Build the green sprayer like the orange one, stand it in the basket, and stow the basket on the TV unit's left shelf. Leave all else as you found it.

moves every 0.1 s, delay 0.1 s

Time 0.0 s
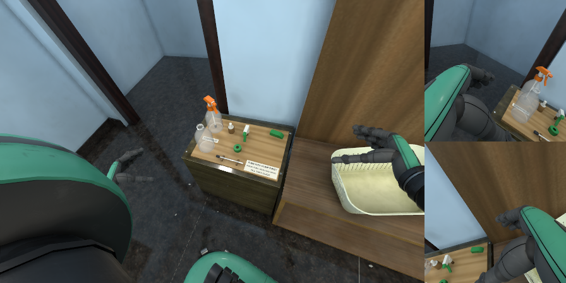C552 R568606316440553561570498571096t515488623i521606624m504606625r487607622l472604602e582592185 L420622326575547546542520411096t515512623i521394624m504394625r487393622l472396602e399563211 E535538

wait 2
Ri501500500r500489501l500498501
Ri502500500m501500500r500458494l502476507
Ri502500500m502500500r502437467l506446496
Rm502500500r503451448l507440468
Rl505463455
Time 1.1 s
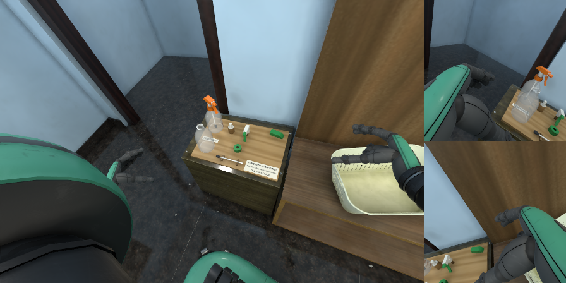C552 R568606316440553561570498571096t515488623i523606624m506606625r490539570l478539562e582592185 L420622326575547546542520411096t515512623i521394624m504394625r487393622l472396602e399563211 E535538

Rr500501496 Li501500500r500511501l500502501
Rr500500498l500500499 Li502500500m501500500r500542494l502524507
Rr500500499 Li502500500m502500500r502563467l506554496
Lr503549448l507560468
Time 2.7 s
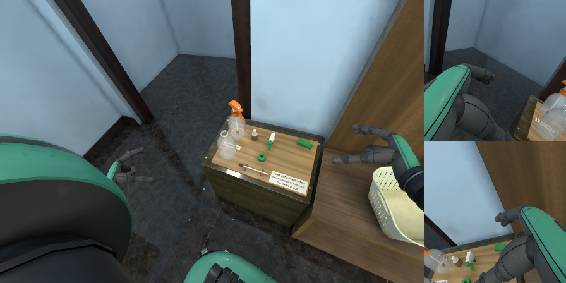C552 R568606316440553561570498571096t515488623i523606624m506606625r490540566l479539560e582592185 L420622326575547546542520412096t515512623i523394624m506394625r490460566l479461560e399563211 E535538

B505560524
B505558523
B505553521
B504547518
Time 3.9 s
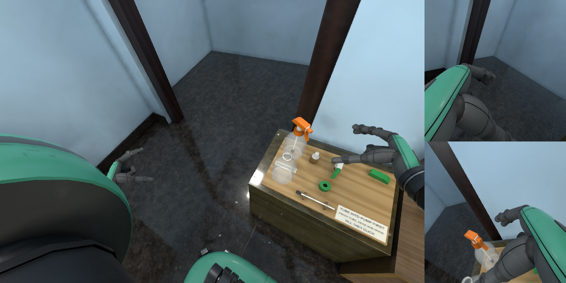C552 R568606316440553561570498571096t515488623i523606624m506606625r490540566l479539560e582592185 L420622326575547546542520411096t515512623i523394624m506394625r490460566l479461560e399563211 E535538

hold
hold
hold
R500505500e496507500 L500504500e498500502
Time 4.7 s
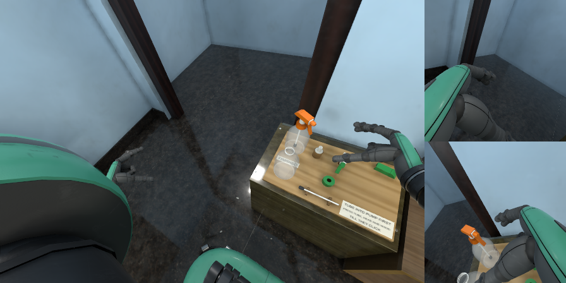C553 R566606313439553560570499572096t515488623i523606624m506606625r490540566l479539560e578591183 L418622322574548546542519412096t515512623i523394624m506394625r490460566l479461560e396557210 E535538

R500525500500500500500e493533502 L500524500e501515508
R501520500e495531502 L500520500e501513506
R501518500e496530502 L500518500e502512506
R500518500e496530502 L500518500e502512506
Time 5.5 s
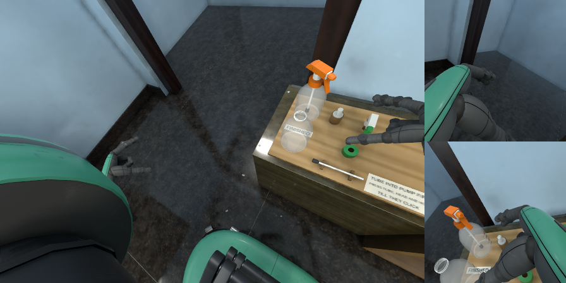C559 R556596303437553557567500574096t515488623i523606624m506606625r490540566l479539560e567593175 L408611307573548549546519413096t515512623i523394624m506394625r490460566l479461560e391540201 E535538

R500499501e495517504 L500502500e500501504
R500496501
R500496500501500500500
hold
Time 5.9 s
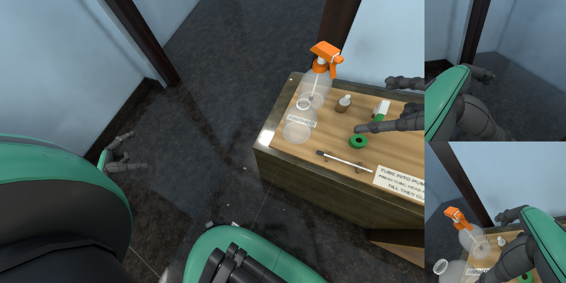C559 R555591302438553558567498574096t515488623i523606624m506606625r490540566l479539560e565593175 L407607305573547550546520414096t515512623i523394624m506394625r490460566l479461560e390536200 E535538

hold
E497499
E480494
L500500500 E450485
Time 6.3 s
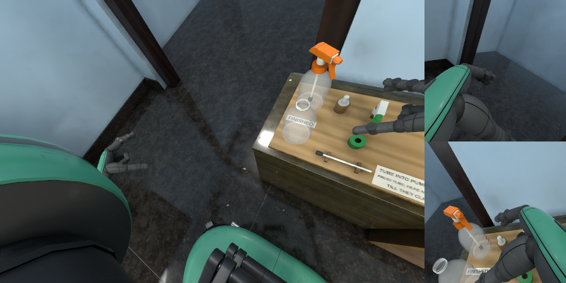C560 R554591303436553556565498576096t515488623i523606624m506606625r490540566l479539560e566593176 L405608303572547551548520414096t515512623i523394624m506394625r490460566l479461560e391536197 E534538

E415475
E388467
E376463
E382464
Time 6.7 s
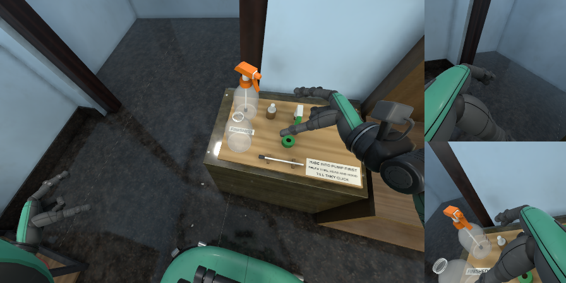C561 R522591315420553529533498594096t515488623i523606624m506606625r490540566l479539560e580593201 L384608262548547574576520438096t515512623i523394624m506394625r490460566l479461560e409536157 E510531

E404471
E439482
hold
hold
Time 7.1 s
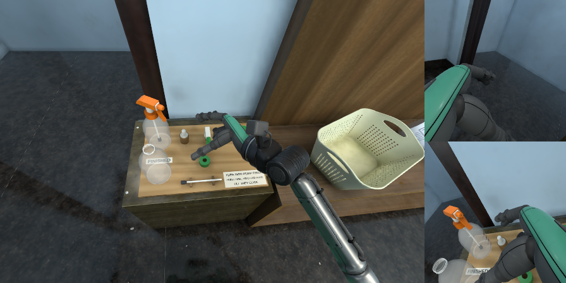C555 R496593316415553506505498600096t515488623i523606624m506606625r490540566l479539560e583594223 L378610226526547584590520462096t515512623i523394624m506394625r490460566l479461560e432538133 E491525

hold
R500500499
hold
hold
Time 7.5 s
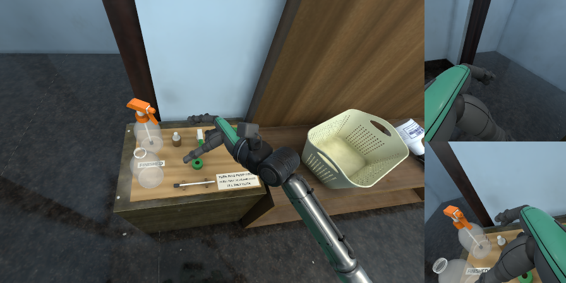C555 R495593316415553505504498600096t515488623i523606624m506606625r490540566l479539560e583595224 L378610224525547585591520463096t515512623i523394624m506394625r490460566l479461560e433538132 E490525

R500500500
Le505505500
Le511510500
Le514512500
Rt500502500i500495501m500498500 L501500501t500498500i500505501m500502500e514513501
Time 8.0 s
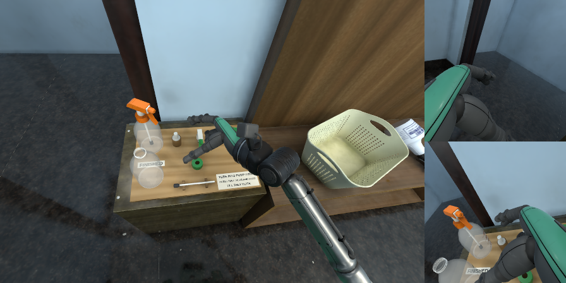C555 R495593316415553505504498600096t515488623i523606624m506606625r490540566l479539560e583594224 L378610224525547585591520463096t515512623i523394624m506394625r490460566l479461560e436541132 E490525

R498501504502497496500t500507501i500490501m500493500 L511503512498503502500t500493501i500510501m500507500e510511501
R495503509503493491500t500512501i500486501m500488500 L524506527494506505500t500488501i500514501m500512500
R493504511504491489500t500514501i501488500m500488500 L532508536492507507500t500486501i501512500m500512500
R493504511505491489500t500511500i501489500m500488500 L535509539492508508500t500488500i501511500m500512500
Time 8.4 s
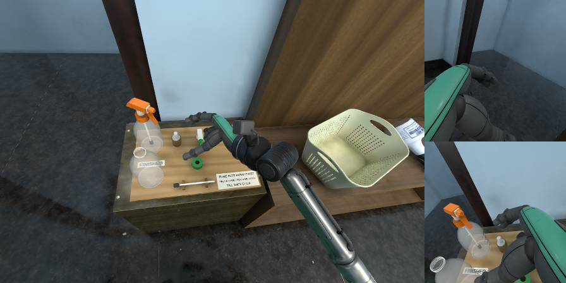C555 R493594318420559501497495600082t515498624i523592626m506597625r490540566l479539560e584593232 L385612232527553580587522456082t515502624i523408626m506404625r490460566l479461560e439545133 E490525

R494503511505491488500t500510500i500489500m500488500 L536509540492508508500t500489500i500511500m500512500
R494503511504491488500t500512500i500488500m500488500 L536510540491508508500t500487500i500512500m500512500
R493504512504491489500t500512500i500488500m500488500 L536509540491508508500t500488500i500512500m500512500
R492504511505491489500t500511500i500488500m500488500 L536509540492508507500t500490500i500512500m500512500
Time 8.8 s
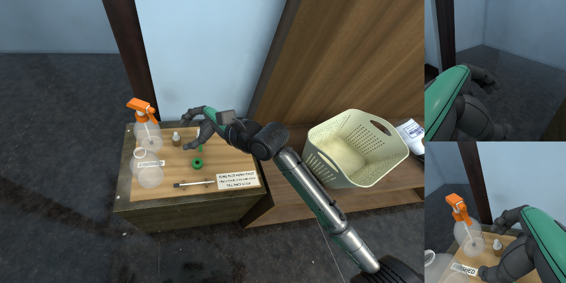C555 R491596323431573495482490598052t515512625i524578626m506581625r490540566l479539560e584590244 L401616249528566570579526444051t515487625i524422626m506419625r490460566l479461560e434552135 E490525

R493504511505491488500t500510500i500494500m500488500 L536509539492508507500t500491500i500506500m501512500
R493503511504491488500t500509500i500494500m500495500 L537509539491508508500t500491500i500506500m501507500
R492503510504491489500t500503500m500495500 L539508536491508508500t500497500i500504500m500505500
R492504510505491489500t500504500 L542507533492508507500t500496500m500503500e474525526
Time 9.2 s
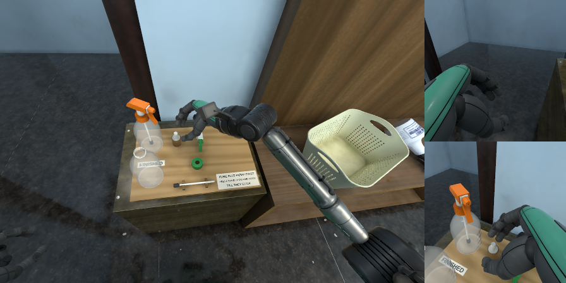C555 R488599328446584492467488594029t515524625i524568626m506569625r490540566l479539560e581586254 L417621266528577557568526432028t515475625i524432626m507432625r490460566l479461560e425563143 E490525

R493504510505491489500t500503499i500497499m500498499 L546506528492508507500t500497499i500503499m500502499e479525527
R493504510505491488500t501513497i499494498m500494498r500500498l500500498 L549504522491508508500t501487497i499507498m500506498r500500498l500500498e488527528
R493505510505491488500t500501500i500499500m500499500r499500500l501500500 L551502516491508508500t500499500i500501500m500501500r499500500l501500500
R493505510504491489500t500507498i499497499m500497499r500500499l500500499 L553501510491509507500t500494498i499503499m500503499r500500499l500500499
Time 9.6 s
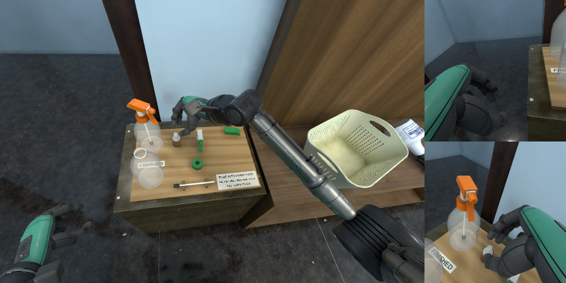C555 R486601332463592492452489587016t516532623i523562624m506564624r490540565l479539559e577582263 L437624276524587544557524421015t516468623i523439624m506437624r490460565l479461559e420575155 E490525

R492504510504491489500t499495501i500503501m500502501r500500501l500500501 L554499505491509507500t499504501i500496501m500498501r500500501l500500501
R492505510505491489500i500503501 L555499500492508507500
R493506510505491489500 L555498500492508507500e524524522
R494507509505491488500 L555498503491508507500t500502501e526525528
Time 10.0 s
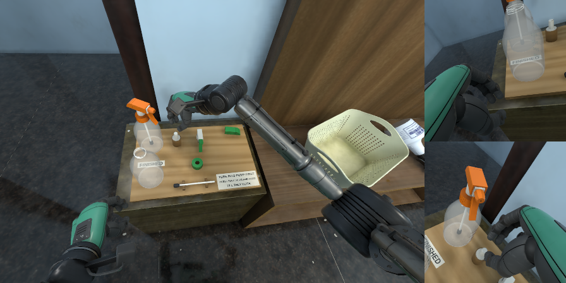C555 R483604337480598494439492579022t515529624i523565625m506565625r490540566l478539560e571577270 L461624277518594530544520412020t515470624i523435625m506435625r490460566l478461560e429586164 E490525

R493508508505491488500 L554496509491508507500e521527542
R494509506505492489500 L553495515491509507500e514528557
R496514504503494492500 L548494524491509507500e516525567
R498517502502496496500 L543493533491508507500e518518575
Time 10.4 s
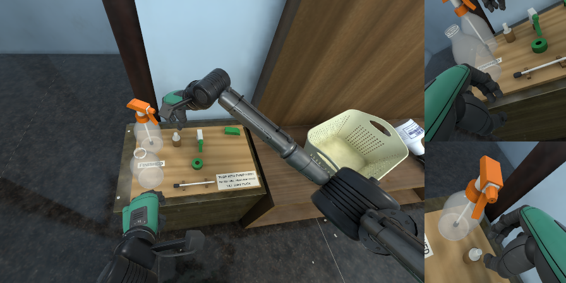C555 R482608340496600499430498571023t515528624i523565626m506566625r490540566l478539560e567575274 L481623281511598518533513406022t515472624i523435625m506435625r490460566l478461560e435595180 E490525

R499512500 L537492540492508506500e515508581
L532493543492508506500e519499574
R500500499500500500500 L524499537493507506500e522495553
L517505527495505504500e519494532
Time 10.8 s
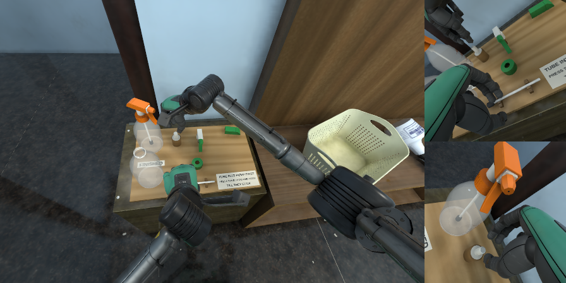C555 R481612341499600500427499568023t515528624i523565626m506566625r490540566l478539560e566575274 L498620298499600503519503402022t515472625i523435625m506435625r490460566l478461560e446598217 E490525

L509507515
L503503506499501500500
hold
hold
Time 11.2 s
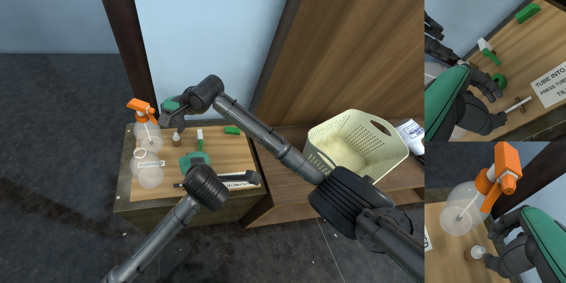C555 R481613341499600500427500568023t515528624i523565626m506566625r490540566l478539560e566575274 L502623304496600499515499401022t515472625i523435625m506435625r490460566l478461560e449597221 E490525

R500509498500501500500t500501500i500499500m500499500 L499509497501500499500t500498500i500502500m500501500
R500517497t501503500i500498500 L498517496t501495499
R500518497500501499500t501508499i500495499m500496499r500500498l500500498 L498519496t501487496i500506498m500506498r500500498l501500498
R500513499t500500501i501500500m501500500r500501500l501500500 L499514499t500497499i500502499m500501499r500500499l501500500
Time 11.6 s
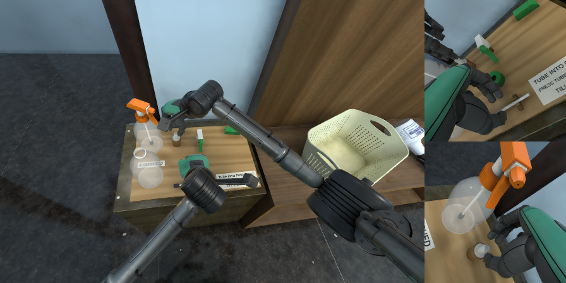C555 R481617340500600500428500569020t515530624i523564626m506565625r490540566l478539560e566576272 L501627303497600499515500401017t515468624i523437625m506436625r490460566l478461560e447598219 E490525

R500511500i500502500m500501500r500500501 L500507500t500493498i500504499m500504499r500500498l500500499
R500510500r500500501l500500501 Lt501489496i499506498m499505498r500500497l500500497
R500506500t500499500 L500500499t501487496m499506498l501500497
Lt499510503i501495502m500496502r500500502l500500502
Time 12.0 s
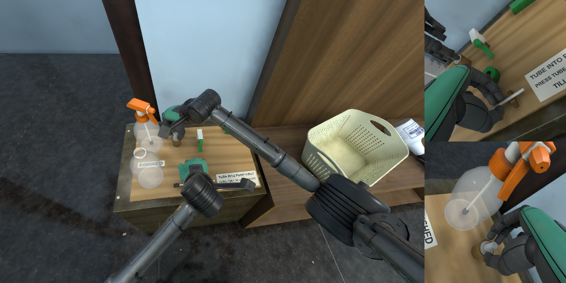C555 R481622340500600500428500569021t515529625i523565625m506565625r490540566l479539560e565578271 L501630303497600499515500401001t516458621i523443623m506442623r490460563l479461557e447598218 E490525

Lt499514504r500500502l500500502
Lt499516504i501494502m501494502r500500502
Lt500505501i500498500m500498500r500500501l500500501
Lt500499500
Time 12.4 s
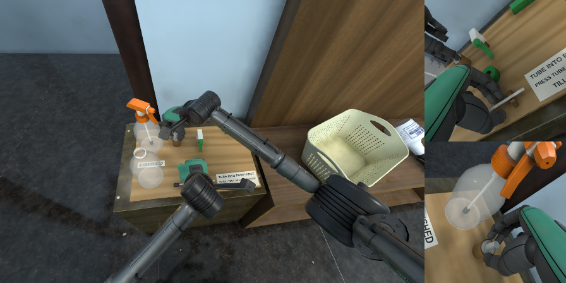C555 R481622340500600500428500569021t515529625i523565625m506565625r490540566l478539560e565578271 L501630302497600499515500401021t515472625i524436626m506436625r490460565l479461559e447598218 E490525

Li500501500m500501500r500500501
Rt500504500i500497500m500498500 Lt500495499i500503500m500502500
Rt500506500i500495500m500496500 Lt500494500i500505500m500504500
Rt500506500i500495500m500496500 Li500505500m500504500
Rt500505500i500494500m500496500 Lt500496500i500505500m500504500
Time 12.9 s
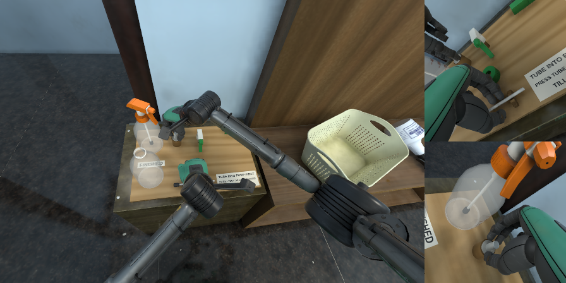C555 R481622340500600500428500569014t515533625i523561626m506562625r490540566l478539560e565578271 L501630302497600499515500401011t515466624i524440625m506439625r490460566l478461559e447598218 E490525

Rt500505500i500494500m500496500 Lt500495500i500505500m500504500
Rt500505500i500494500m500496500 Lt500495500i500505500m500505500
Rt500500499i500500499m500495500 Lt500495500i500506500m500505500
Rt501504499i500496499m500499500 Lt500498499i499502499m500501500
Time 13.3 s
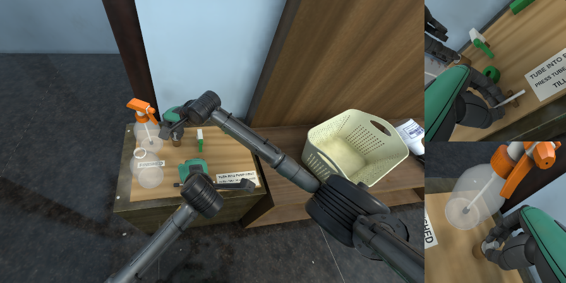C555 R481622340500600500428500569006t515536625i524557626m506558625r490540566l478539560e565577271 L501630303497600500515500401003t515462625i524445626m506444626r490460566l478461559e447598218 E490525

Rt501509498i499495499m500498499r500500499l501500499 L500500500t501494497i499503498m500501498r500500499
Rt501513496i499493498m500498498r500500497l501500497 Lt501489496i498505498m500503498r500500497l501500497
R500498500m500497498 L500498500t501487496i498506498m500505498
R500489500t501510497m500496498r500500497l501500497 L500488500r500500497e494498509
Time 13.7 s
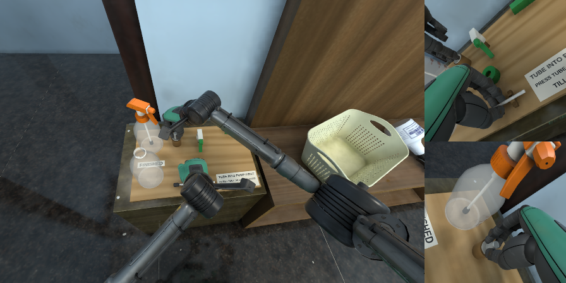C555 R481622340500600500428500569004t514538625i524556626m506558625r490540564l479539558e565577271 L501630302497600499515500401001t515461624i524445626m507444625r490460564l479461558e447598218 E490525

R500478500r500500497 L500478500500500499500i499507497m499505497r500500497l501500498e489496514
R500471500t502509497r500500497l500500498 L500477500501500494500t502489496r500500497l501500498e489498508
R500468499 L501482500502500489500r500500497l500500498e485499501
R500460499t502510497r500500497l500500498 L502488501503500484500r500500497l500500498e477498500
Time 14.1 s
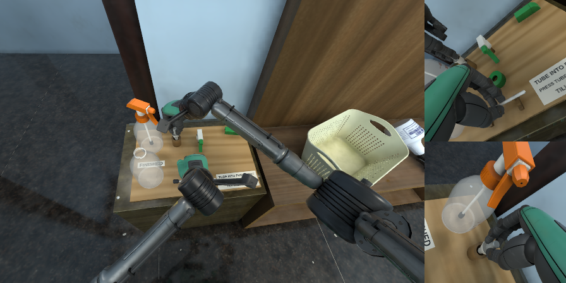C555 R481613340500600500428500569004t514538625i525556626m506558625r490540561l479539555e566575274 L502622302503600501515500401000t515460624i524446625m506444625r490460561l479461555e442597221 E490525

R500451500 L503490501503500482500e477498496
R500448500r500501498l500501498 L504492500503499481500i498506498m500505498r500499498l500499498e483500489
R500447500 L505493501503499481500
R500446499 L506494501504500481500
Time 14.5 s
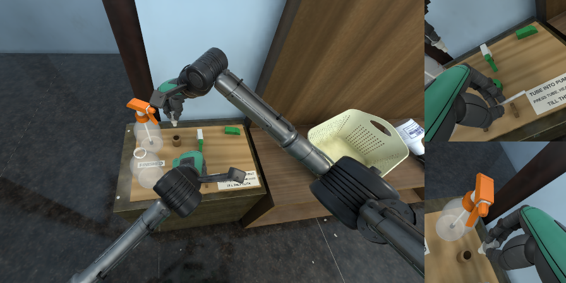C555 R481595340500600500428500569004t514538625i525556626m506558625r490540559l479540553e566570278 L504619303526596505515500401000t515460624i524446625m506444625r491460558l479460553e435597219 E490525

R501447498t503510497r499501499l500501499 L507495501504500481500r499499499l500499499
R505448495 L507496501503499481500
R512452490e506481510 L507496501503500481500
R524462483i498494498r500501499 L508496501504500481500r500499499l500499499
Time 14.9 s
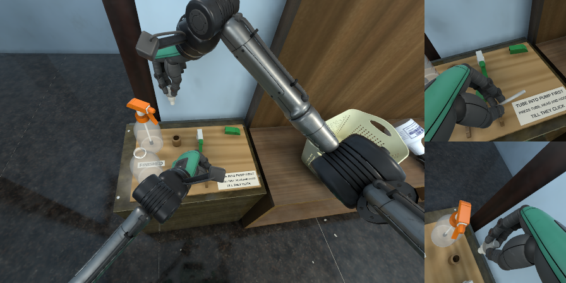C555 R483569338500600500428500569004t515538625i525556626m506558625r490541557l478541552e565560284 L508616304555583509516501401000t515460624i524446626m506444625r490459557l478459552e431597210 E490525

R533473475t502511497i498493498m500495498 L508497501504499481500
R539486470t502512496r500501499l500501499 L508497501503499481500
R542495468t502513495i498492497r500501499 L508497501503500481500
R543500467 L509497501504500481500
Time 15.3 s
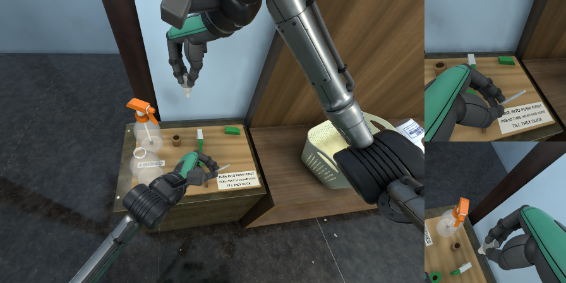C555 R497559327500600501428499569004t515538625i525556626m507558625r490542556l478542551e578561280 L513613304576563514517501401000t515460624i524446626m506444625r490458556l478458551e430597205 E490525

R542502467t503513496m499494497 L509498501504499481500
R541506467 L509498501504500481500
R540513469 L510499501503500481500
R534526474 L510499502503500481500
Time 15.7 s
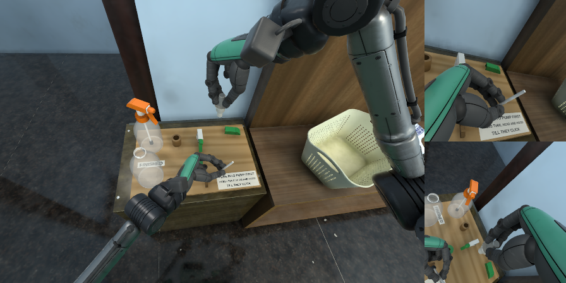C555 R515561313500600501428499569004t515538625i524556626m506557625r490543556l478542551e596565268 L517612305591539516517502401000t515460624i524446626m506444625r490458556l478458551e428597204 E490525

R525539481499500500500 L511501501504500481500
R514547489 L509504501504499481500
R506548495 L508507501503499482500
R502541499 L504511501502500488500
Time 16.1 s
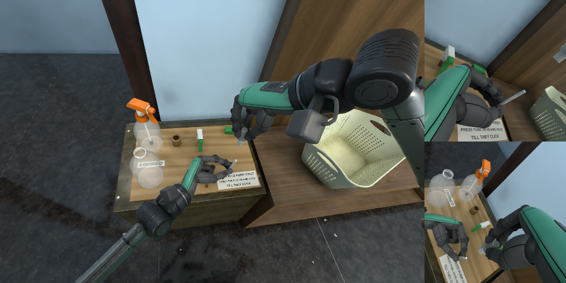C555 R524578306500600500428500569004t515538625i524556626m506557625r490543556l478542551e607569251 L522612306598511518518501402000t515460624i524446626m506444625r490458556l478458551e425596211 E490525

R500531500 L501512500501500495500
R500517499 L500508500
R500506499
hold
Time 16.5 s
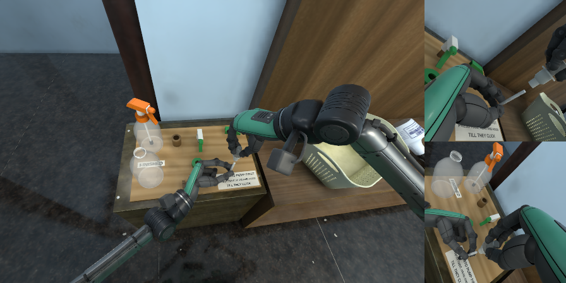C555 R524589306500600500428500569004t515538625i524556626m506557625r490543556l478542551e608570247 L522616306598503519519501402000t515460624i524446626m506444625r490458556l478458551e424595215 E490525

hold
R500499500500500501500 L500499500498500500500
R501498501499500503500 L500499500497500499500
R501498501499500503500 L500499500496500499500
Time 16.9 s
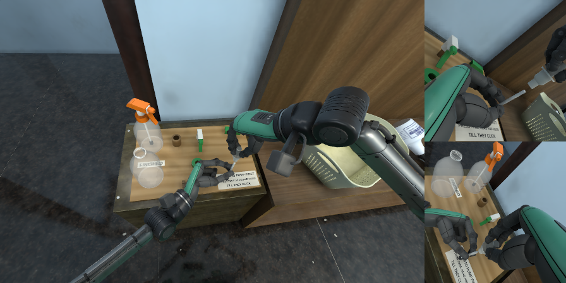C555 R524589306499600500428499569004t515538625i524556626m506557625r490543556l478542551e609570246 L522615306598503519519499402000t515460624i524446626m506444625r490458556l478458551e424595214 E490525

R501499501499500502500 L500499500496500499500
L500499500
R500499500500500501500 L500500500499500500500
hold
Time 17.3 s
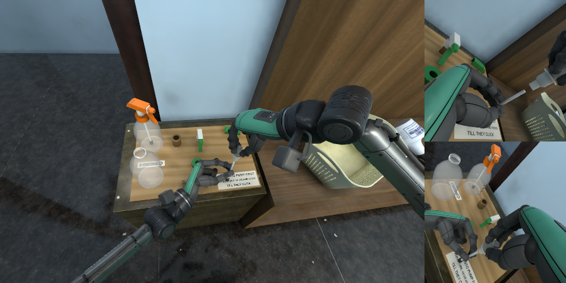C555 R525589306496600499428498569004t515538625i524556626m506557625r490543556l478542551e609570245 L522615306598502518518495402000t515460624i524446626m506444625r490458556l478458551e425595214 E490525

hold
R500500500t502514495i498491497
R500502500t502516495i497490497
R500505499
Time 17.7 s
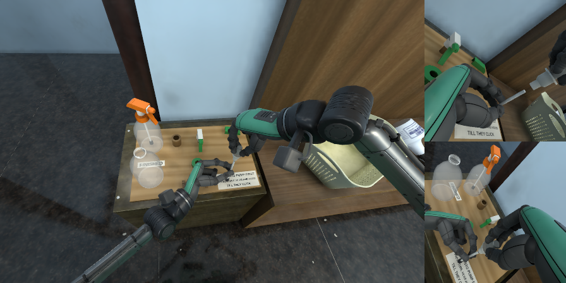C555 R525589307495600499428498569003t515538625i525556626m506557625r490543556l478542551e609570245 L522615306598503518518494402000t515460624i524446626m506444625r490458556l478458551e425595214 E490525

R500506499i497490496m500494497
R500505500
R500505500
R500505500
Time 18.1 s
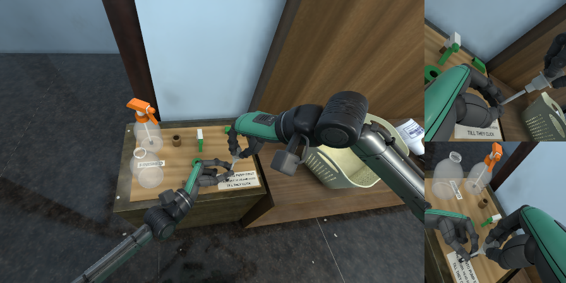C555 R525591306496600499428498569004t514538625i524556626m506557625r490543556l478542551e609571244 L522615306598503518518494402000t515460624i524446626m506444625r490458556l478458551e425595214 E490525

R500505500
R500505500
R500505500
R500505500
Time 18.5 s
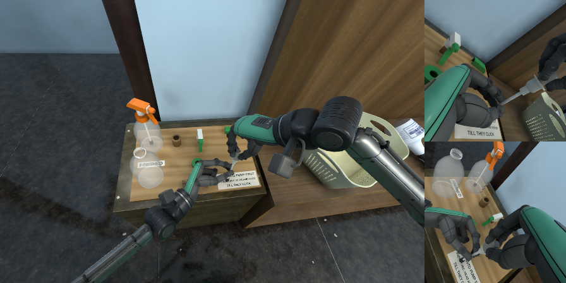C555 R525594307496600499428498569004t514538625i524556626m506557625r490543556l478542551e609571243 L522616306598503518518494402000t515460624i524446626m506444625r490458556l478458551e425595214 E490525

R500504499 Lt501490497r500499500
hold
R500499500
hold
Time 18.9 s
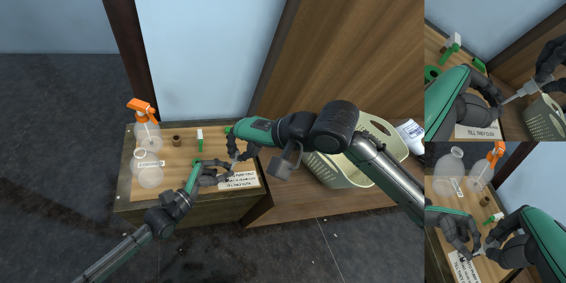C555 R525594307495600499428497569003t514538625i524556626m506557625r490543556l478542551e610571243 L522616306598503518518494402000t514460624i524446626m506444625r490457556l478458551e425595214 E490525

hold
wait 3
R500501499
R500504499
R500507500
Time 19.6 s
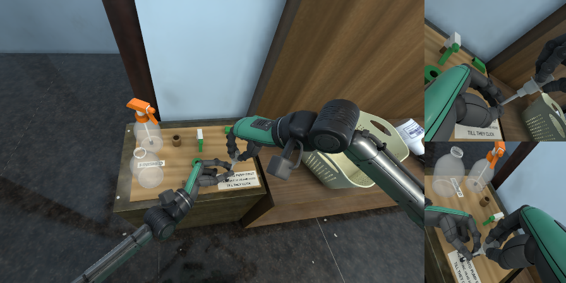C555 R524594306495600499428497569003t514538625i524556626m506557625r490543556l478542551e610571243 L522616306598503518518494402000t514461624i524446626m506444625r490457556l478458551e425595214 E490525

R500509500
R500511499
R501512499
R501513499t502516494i498492497m500494498
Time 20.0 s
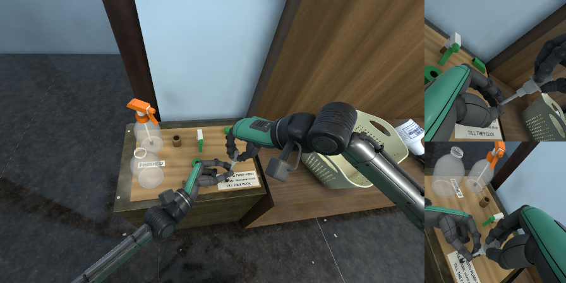C555 R524595307495600500428496569003t514538625i524555626m506557624r490543556l478542551e610572243 L522616307598503518519494402000t514460624i524446626m506444625r490457556l478458551e425595214 E490525

R501513500
R501513500
hold
hold
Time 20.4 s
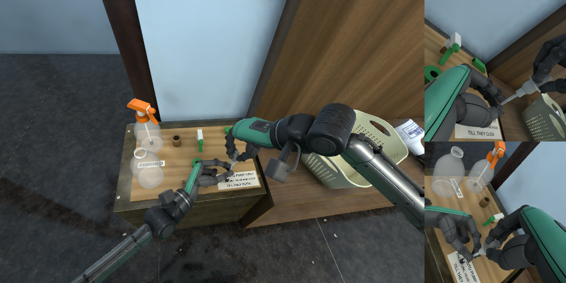C555 R524596307495600500428496569003t514538625i524555626m506557624r490543556l478542551e610572243 L522616307598503518519494402000t514460624i524445626m506444625r490457556l478458551e425595214 E490525

R501505499499500500500 L500500500t501495499i499504499m500503499
R500497499 L497499499t500499500i500501500m500501500
R499489500500500500500 L488496497t500501500i500499500m500499500
R499481500 L480490496499498502500t500501500i500498500m500498500
R499476500t502515495 L483473495498497504500t500502499i500498499m500497499
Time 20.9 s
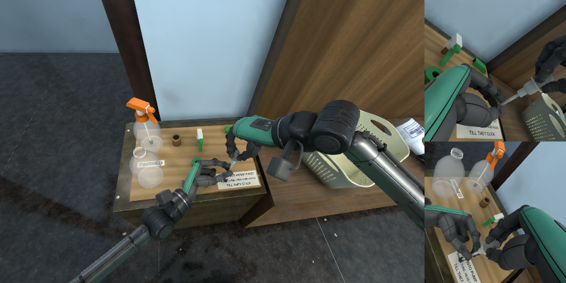C555 R524592306494600500428496569004t514538625i524556626m506557625r490543556l478542551e609571244 L519614305598503519519494402003t514461625i524445626m506444625r490457556l478458551e421594210 E490525

R496477500t502512496i499493497m500495498 L490456496498495505500t500507500i500493500m500493500r500502503l500501501
R486476500 L492448498498494507500t500512500i500488500m500488500r500502506l501502505
R476475500i499493498 L487450499498494508500t500516500i500485500m500484501r500502506l500502504
R468476500 L473459497498494507500t501518500i500483500m500483501r500500502l501501506e518500478
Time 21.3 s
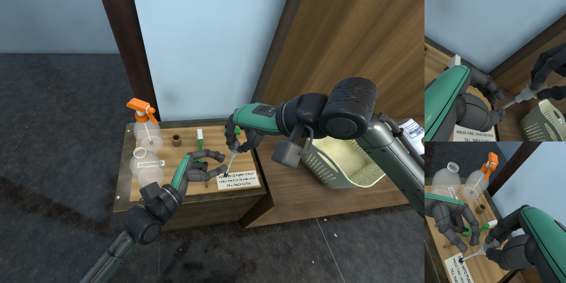C555 R520582307494600500428496569004t514538625i524556625m507558625r490543556l478542551e604571253 L513596304596513526527493404022t514470625i524435626m507433625r490459560l478460554e435598193 E490525

R464477500 L460470495497493507500t501518500i500483500m500483500r500500502e497497483
R463478500 L453482494497494507500t500518500i500483500m500483500r500500502l501501504e483494485
R464479500 L450492493498494507500t500518500i500483500m500483500l500500502e475491484
R464479500 L448497493498494507500t500518500i500483500m500483500r500500502l500500501
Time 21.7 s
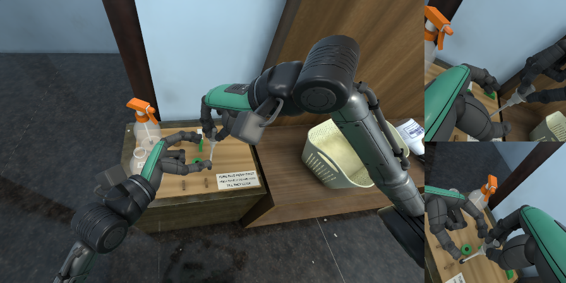C555 R504572307495600500428496569004t514538625i525556626m507558625r490543556l478542551e588572267 L496585302591524534536493407067t515493625i524412626m507411626r490460564l479461559e430595186 E490525

R463479500 L447499493497494507500t500513499i500488499m500488499r500500502
R463478500500500501500 L447499494498494506500t500507499i500494499m500494499
R464478500 L448500494498494506500
R464479499 L448503494498494507500
